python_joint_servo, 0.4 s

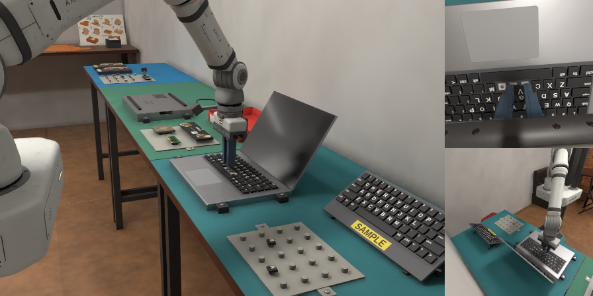R joints -39 59 80 0 41 30, 554 394 845, 0 -1 -100, -15 99 -1, 15. Torso joints 583. Base. Camera 275 -680 1256, 22 92 -32, 97 -23 1
arm.servo_j([-0.673, 1.036, 1.395, -0.004, 0.717, 0.522])
arm.gripper.move(0.015)
torso.move(0.583)
base.move(0.000, 0.000, 0.000)

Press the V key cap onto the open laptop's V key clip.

arm.servo_j([-0.687, 1.065, 1.360, -0.007, 0.725, 0.548])
arm.gripper.move(0.010)
